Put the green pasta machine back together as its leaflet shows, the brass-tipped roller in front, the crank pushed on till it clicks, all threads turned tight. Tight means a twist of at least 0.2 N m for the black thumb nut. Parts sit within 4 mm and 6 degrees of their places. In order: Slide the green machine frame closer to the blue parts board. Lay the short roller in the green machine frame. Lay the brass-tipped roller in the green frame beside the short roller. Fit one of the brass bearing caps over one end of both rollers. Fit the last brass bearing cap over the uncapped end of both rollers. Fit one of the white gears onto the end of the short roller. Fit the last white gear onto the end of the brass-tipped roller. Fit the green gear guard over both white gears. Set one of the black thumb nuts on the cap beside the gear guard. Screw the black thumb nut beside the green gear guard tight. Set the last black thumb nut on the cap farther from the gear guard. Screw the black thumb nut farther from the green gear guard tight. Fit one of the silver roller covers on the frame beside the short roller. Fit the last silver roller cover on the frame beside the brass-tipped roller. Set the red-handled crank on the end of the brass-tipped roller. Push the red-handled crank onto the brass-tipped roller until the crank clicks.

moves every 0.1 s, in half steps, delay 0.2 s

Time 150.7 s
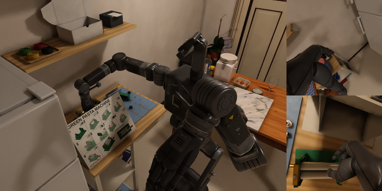C537 R406732523477579557538562431017t515524624i515569626m506544575r490540566l479539559e460663562 L513616325500600500577500564096t515512623i521394624m504394625r487393622l472396602e575631350

R574528539468524495500
R575528541468524495500e581488560
R578528542468524495500e587492555
R580526541469524497500e588494547
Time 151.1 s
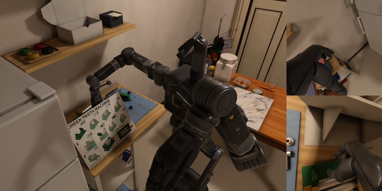C537 R420738531487590542527544414017t515524624i515569626m506544575r490540566l479539559e474661576 L513616325500600500577500564096t515512623i521394624m504394625r487393622l472396602e575631350

R585524542469524497500e598494544
R586522544469522497500
R584520545470520496500
R578520542475518496500
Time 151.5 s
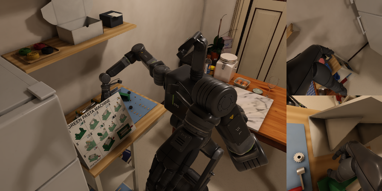C537 R436744538495597523512523403017t515524624i515569626m506544575r490540566l479539559e492659586 L513616325500600500577500564096t515512623i521394624m504394625r487393622l472396602e575631350

R563528531477516496500
R546534521482512496500
R526534511490508499500
R515526506
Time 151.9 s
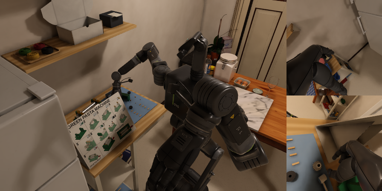C537 R452749546499600505500505400017t515524624i515569626m506544575r490540566l479539559e510660591 L513616325500600500577500564096t515512623i521394624m504394625r487393622l472396602e575631350

R505514502
hold
hold
hold
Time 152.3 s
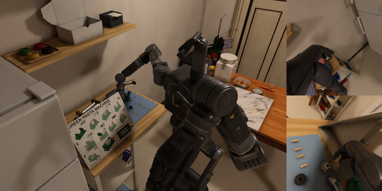C537 R456755548500600500496500400017t515524624i515569626m506544575r490540566l479539559e513663591 L513616325500600500577500564096t515512623i521394624m504394625r487393622l472396602e575631350

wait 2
R498500496
hold
R498498496
hold
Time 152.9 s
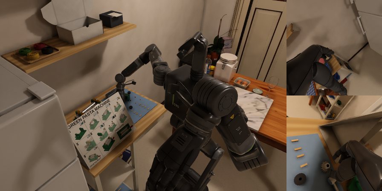C537 R456755548500600500497500400017t515524624i515569626m506544575r490540566l479539559e513663591 L513616325500600500577500564096t515512623i521394624m504394625r487393622l472396602e575631350

hold
R499512498499500498500
R498526496
R498534496
R498532496
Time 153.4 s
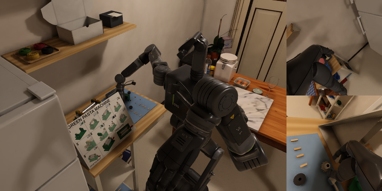C537 R455756548501600500496500400017t515524624i515569626m506544575r490540566l479539559e512664591 L513616325500600500577500564096t515512623i521394624m504394625r487393622l472396602e575631350

R501526497
R501518497
hold
R501502497
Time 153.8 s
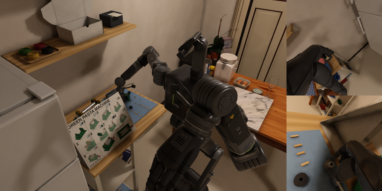C537 R455763547501600500496500400017t515524624i515569626m506544575r490540566l479539559e509667590 L513616325500600500577500564096t515512623i521394624m504394625r487393622l472396602e575631350

hold
Rt500506500i500493500
hold
Ri500493500
Rt500504500i501493500
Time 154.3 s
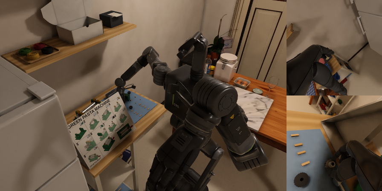C537 R455764547501600500496500400012t515527624i515566626m506544575r490540566l479539559e509667590 L513616325500600500577500564096t515512623i521394624m504394625r487393622l472396602e575631350

Rt500504500i501493500
Rt500505500i501492500
Rt500502499i500495498
Rt500507498i501491497m500500498r500500499l500500499
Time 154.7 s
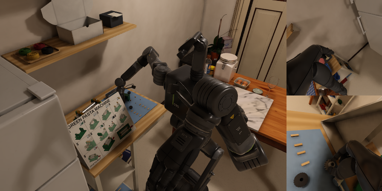C537 R455763547501600500496500400005t515531625i516559627m506544575r490540566l479539559e509667590 L513616325500600500577500564096t515512623i521394624m504394625r487393622l472396602e575631350

Rt501511496i502489495m500500497r500500497l500500497
Ri502490496
R500496500t501511497i502489496m500500497r500500497l501501497
R499488498m500500497r500500497l501501498
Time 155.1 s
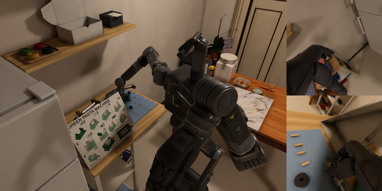C537 R455763547501600500496500400006t515530625i516558626m506544572r490540564l479539557e509667590 L513616325500600500577500564096t515512623i521394624m504394625r487393622l472396602e575631350

R499480498m500500497l501501498
R501472497t501508498i501491497m500500497r500500497l500500498
R502466499m500500497l500500498
R501462497m500500497r500501498
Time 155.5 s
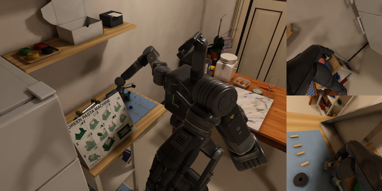C537 R455761548501600500497500400006t515530624i516558626m506544569r490540561l479540555e509667591 L513616325500600500577500564096t515512623i521394624m504394625r487393622l472396602e575631350

R501468497m500500497l500501499
hold
Rr499501499
hold
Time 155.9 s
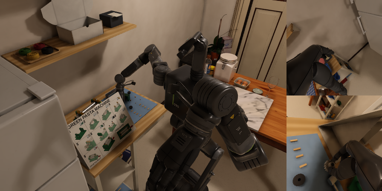C537 R455755547501600500496500400006t515530624i516558626m506545565r490541559l479541553e512664591 L513616325500600500577500564096t515512623i521394624m504394625r487393622l472396602e575631350

R499498498
R497496499
R491482500
R482466501500502500500
R469450501500506500500
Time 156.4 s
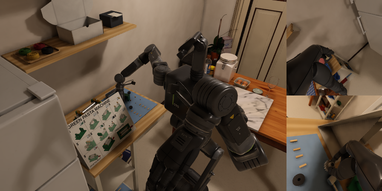C537 R455755548501600500496500400006t515530624i516558626m506544565r490541558l478541552e512663591 L513616325500600500577500564096t515512623i521394624m504394625r487393622l472396602e575631350

R455438502500508500500
R438428504500510500500
R426424507500514500500
R415428508500516500500
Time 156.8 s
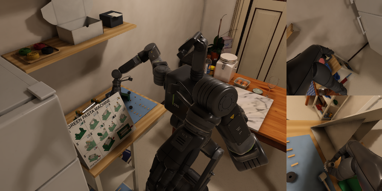C537 R448744548501600499493500400006t515530624i516558626m506544565r490541558l478541552e512661591 L513616325500600500577500564096t515512623i521394624m504394625r487393622l472396602e575631350

R411430508498518501500t501509498i502490497r500501499
R408434507498516501500l500500499
R409440509500516500500m500500499
R409456509500516500500t501510497i501489496r500501499
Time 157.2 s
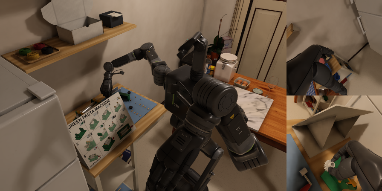C537 R431730550500600498482498402006t515530624i516558626m506544565r490542558l478541552e505660590 L513616325500600500577500564096t515512623i521394624m504394625r487393622l472396602e575631350

R413474507500514500500m500500498
R426500507500512500500
R443518504501508502500t501511497r500500499
R465530503501506502500l500501499
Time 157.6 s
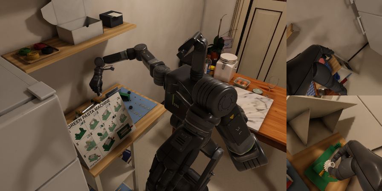C537 R413723552501600498472498404006t515530624i516558626m506545563r490543557l478541551e493660586 L513616325500600500577500564096t515512623i521394624m504394625r487393622l472396602e575631350

R484528500
R496516500
hold
hold
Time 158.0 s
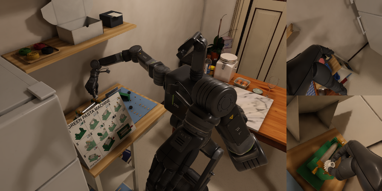C537 R406729553501600498468498405006t515530624i516558626m506545563r490543556l478542551e485661582 L513616325500600500577500564096t515512623i521394624m504394625r487393622l472396602e575631350

hold
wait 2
R501502497499500503500
R504504498500500504500
R504508498
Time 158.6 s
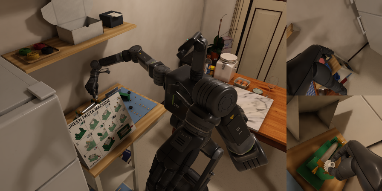C537 R406729553500600498468498405006t515530624i516558626m506545563r490543556l478542551e484661582 L513616325500600500577500564096t515512623i521394624m504394625r487393622l472396602e575631350

R504508498
R502510499
R502508499
R501508497
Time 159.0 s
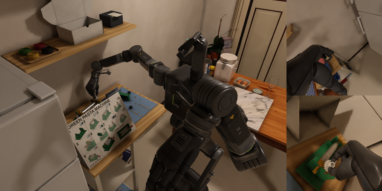C537 R407731553498600498469497405006t515530624i516558626m506545563r490543556l478542551e485661582 L513616325500600500577500564096t515512623i521394624m504394625r487393622l472396602e575631350

R501508497
R501510497
R502508499
R502504499
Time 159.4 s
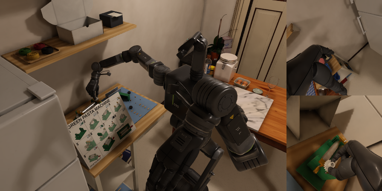C537 R407733553498600498468497405006t515530624i516558626m506545563r490543556l478542551e484661582 L513616325500600500577500564096t515512623i521394624m504394625r487393622l472396602e575631350

hold
hold
Rt501509498i502491497m500500501r500500501l501499501
Rt501503499i501499499m500498503r500498503l500500503
Rt500496500i499509500m500499506r500498505l501498506
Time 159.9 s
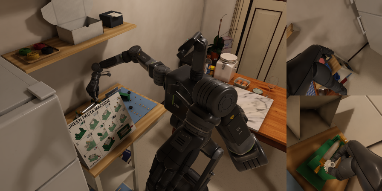C537 R407734553498600498468497405006t515530624i516558626m506545563r490543556l478542551e484661582 L513616325500600500577500564096t515512623i521394624m504394625r487393622l472396602e575631350

Rt500493500i499512500m500500509r500498508
R501498497t500492500i499511499
Ri499505499m500500505r500500504l500500502
Rt500499500m500500502r500500502l500500502
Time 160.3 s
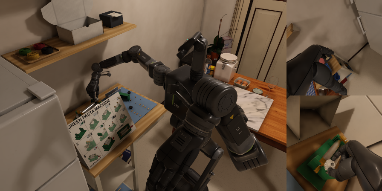C537 R407734553498600498468497405014t515526624i515567626m506543571r490540563l478540556e484661582 L513616325500600500577500564096t515512623i521394624m504394625r487393622l472396602e575631350

hold
R502490499
R502474499500498504500l500499501
R504468498500494512500i500500501
R506476499502488524500
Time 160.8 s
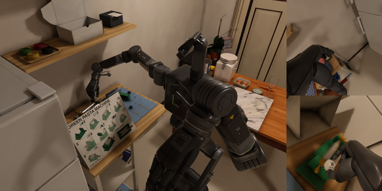C537 R407734553498600498469497405018t515523624i515570625m506544574r490540566l478540558e484661582 L513616325500600500577500564096t515512623i521394624m504394625r487393622l472396602e575631350

R506488499502486533500l501500500
R507492501501484538500
R509494500501482538500
R506494499501482538500
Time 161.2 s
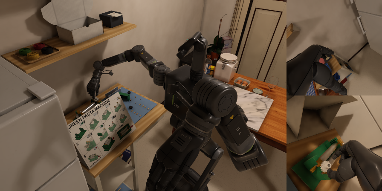C537 R407730553484599498476494403019t515523624i515571626m506544574r490540566l478539559e490661585 L513616325500600500577500564096t515512623i521394624m504394625r487393622l472396602e575631350

R506494499500482537500t500501500i500498499
R506494499500484537500
R507496501501484536500i500499500
R507498501502484537500
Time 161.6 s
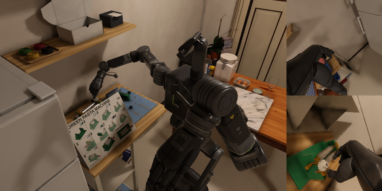C537 R407729553459591495490490401018t515523624i515570626m506544574r490540566l479539559e499665588 L513616325500600500577500564096t515512623i521394624m504394625r487393622l472396602e575631350

R506498499501482538500
R504496500501482538500
R505496502500482537500
R507498501501482536500
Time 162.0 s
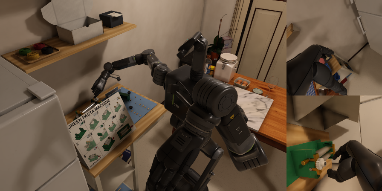C537 R407728553438578489504490401017t515524624i515569626m506544574r490540566l479539559e507672589 L513616325500600500577500564096t515512623i521394624m504394625r487393622l472396602e575631350

R505498502502484537500
R505498502502484537500e525564484
R506498503501484538500e522580474
R506500503501482538500
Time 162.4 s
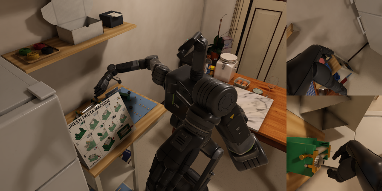C537 R408727553422560481518493402017t515524624i515569626m506544574r490540566l479539559e513683588 L513616325500600500577500564096t515512623i521394624m504394625r487393622l472396602e575631350

R504500503500486530500
hold
R501496497500498504500
hold
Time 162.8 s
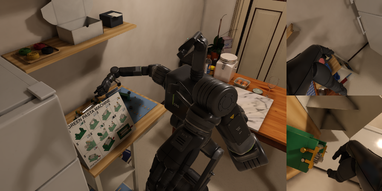C537 R408726554412539472530499405017t515524624i515569626m506544574r490540566l479539559e517696583 L513616325500600500577500564096t515512623i521394624m504394625r487393622l472396602e575631350

hold
R500512496502500499500
R500526496504500498500
R498534496
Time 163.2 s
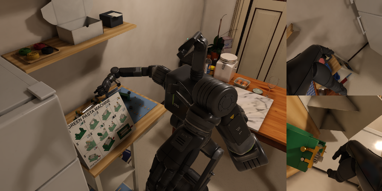C537 R408726554412537471531500405017t515524624i515569626m506544574r490540566l479539559e517697583 L513616325500600500577500564096t515512623i521394624m504394625r487393622l472396602e575631350

R499532498
R501526497
R501518497
hold
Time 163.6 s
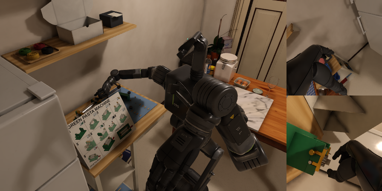C537 R408733554412538472531501405017t515524624i515569626m506544574r490540566l479539559e516699582 L513616325500600500577500564096t515512623i521394624m504394625r487393622l472396602e575631350

hold
hold
Rt500505500i500494500
hold
Ri500494500
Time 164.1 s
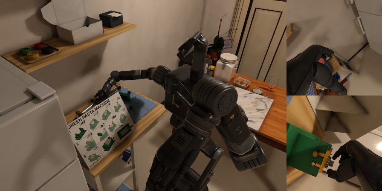C537 R408735554412538472531501405017t515524624i515569626m506544574r490540566l479539559e516700581 L513616325500600500577500564096t515512623i521394624m504394625r487393622l472396602e575631350

Rt500504500i501494500
Rt500504500i501494500
Rt500504500i501494500
Rt499500500i500498499
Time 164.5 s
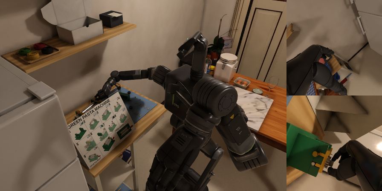C537 R408735554412538472531501405007t515530624i516561626m506544574r490540566l479539559e516700581 L513616325500600500577500564096t515512623i521394624m504394625r487393622l472396602e575631350

Rt500504499i500494498r500500499
Rt501509497i501491496m500500497r500500497l500500498
Rt501510497i501491497
R501494497t501510497i501491497m500500497r500500497l501500497
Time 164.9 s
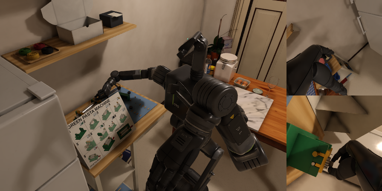C537 R408735554412538472531501405005t515531625i516559625m506544574r490540566l479539559e516700581 L513616325500600500577500564096t515512623i521394624m504394625r487393622l472396602e575631350

R501488497m500500497r500500497
R501480497m500500497r500500497l501501498
R501472497m500500497r500500497l500500498
R502472499
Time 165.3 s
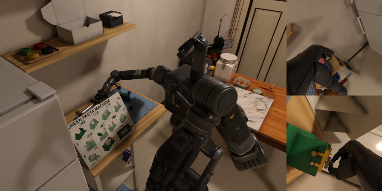C537 R408734554412538472531501405004t515532624i516558625m506544570r490540562l479539556e516700581 L513616325500600500577500564096t515512623i521394624m504394625r487393622l472396602e575631350

R499476498i502490497m500500497r500501497l500500498
R501486497
R501492497
Rm500500497r500501498l500501498
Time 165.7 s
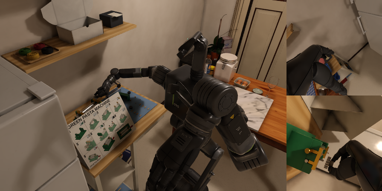C537 R408729554412538472531501405004t515532624i516558625m506544567r490540558l479540553e516698583 L513616325500600500577500564096t515512623i521394624m504394625r487393622l472396602e575631350

hold
hold
R496484484507500496500m500501499r499502499l500501499
R492470468514500492500
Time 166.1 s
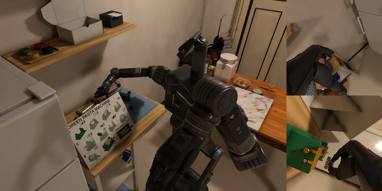C537 R408729554412538472531501405004t515532624i516558626m506544563r491541556l478541551e517698583 L513616325500600500577500564096t515512623i521394624m504394625r487393622l472396602e575631350

R485460449523500487500
R482462434528502485500
R478466427532502484500
R476474427534502483500
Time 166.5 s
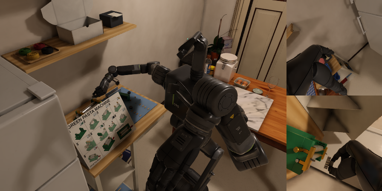C537 R406724547415546477531509405004t515532624i516558626m507545563r490543556l478542551e515691586 L513616325500600500577500564096t515512623i521394624m504394625r487393622l472396602e575631350

R475482429533502482500
R472488429533502482500
R473494430535504481500
R475498434535504481500
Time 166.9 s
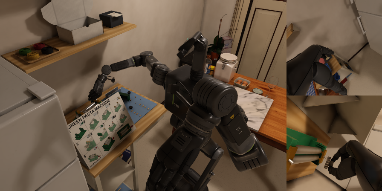C537 R402720534421560490532527409004t515532624i516558626m507545563r490543556l478542551e502674588 L513616325500600500577500564096t515512623i521394624m504394625r487393622l472396602e575631350

R474502437533504482500
R473506439533504482500
R474510444533504482500
R474514446535504481500
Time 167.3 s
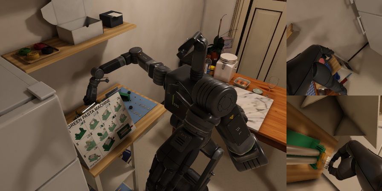C537 R396721522429570507535544417004t515532624i516558626m507545563r490543556l478542551e484663582 L513616325500600500577500564096t515512623i521394624m504394625r487393622l472396602e575631350

R475518450535504481500
R475522450535504481500
R477526454533504482500
R477530458534504483500
